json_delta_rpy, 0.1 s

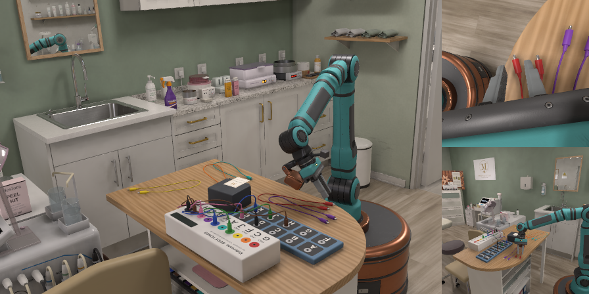R 577 234 50, -18 51 -84, 94 34 0, 28. Base. Camera 1858 1048 740, -65 -69 -32, -71 70 -6

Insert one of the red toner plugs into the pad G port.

{"arm": {"position": {"x": 0.1, "y": 0.1, "z": -7.5}}}
